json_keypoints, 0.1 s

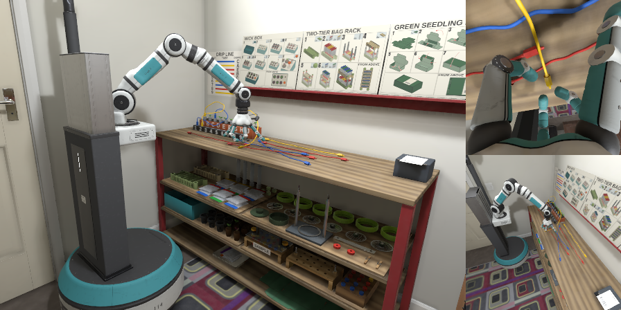R 564 -300 817, 0 0 -100, -93 -36 0, 40, tips 0 -28 133, 111 -36 130, 17 23 133, -16 22 133, -113 -36 129. Base. Camera -622 -1312 1173, 71 65 -27, 68 -74 2
{"arm": {"points": [564.2, -300.0, 937.2, 592.5, -289.0, 817.3, 536.4, -310.6, 817.1], "thumb": [0.0, -28.2, 132.5], "index": [111.5, -36.1, 130.5], "middle": [16.8, 22.8, 132.6], "ring": [-16.4, 22.4, 132.5], "little": [-112.8, -36.5, 129.1]}, "base": [0.0, 0.0, 0.000]}

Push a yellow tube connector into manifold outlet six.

{"arm": {"points": [563.3, -299.7, 936.5, 593.2, -289.2, 816.9, 536.9, -310.2, 816.1], "thumb": [0.0, -28.1, 132.6], "index": [113.9, -36.8, 127.9], "middle": [16.6, 23.1, 132.7], "ring": [-16.3, 22.4, 132.6], "little": [-112.8, -36.4, 129.1]}, "base": [0.0, -0.1, 0.000]}
